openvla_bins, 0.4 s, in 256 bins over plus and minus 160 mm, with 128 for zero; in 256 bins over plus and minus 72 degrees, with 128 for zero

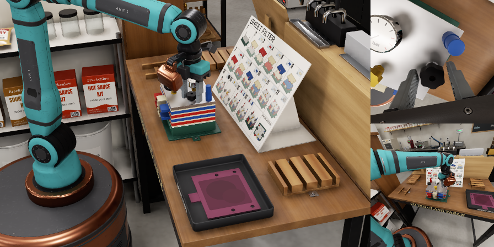R 20 -84 1593, 4 85 53, 79 29 -53, 44. Camera 897, -4 -85 -52

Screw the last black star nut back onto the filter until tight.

128 128 128 124 57 83 102
